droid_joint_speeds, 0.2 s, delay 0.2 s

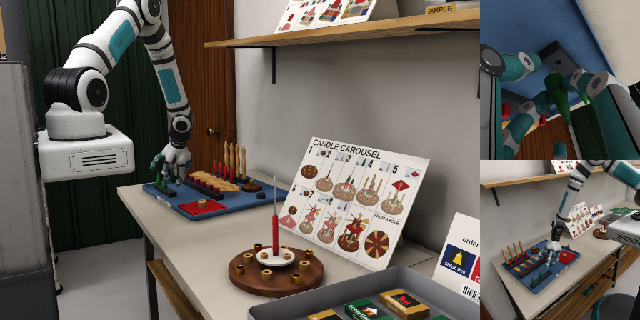R joints -43 46 108 70 23 -120, 404 456 90, -6 46 -89, -15 88 46, 131, tips 0 -43 146, 16 -4 147, 52 72 147, -52 72 147, -14 -4 147. Torso joints 816. Base. Camera -19 -1116 506, 40 89 -22, 91 -41 -2

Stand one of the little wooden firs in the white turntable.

[0.48, -0.50, 0.54, 0.05, 0.07, -0.53, 0.17, 0.000, 0.000, 0.000, 0.000, 0.000, 0.000, 0.000, 0.000, 0.000, 0.000, 0.000, 0.000, 0.000, 0.000, 0.000, 0.000, 0.000, 0.000, 0.00]
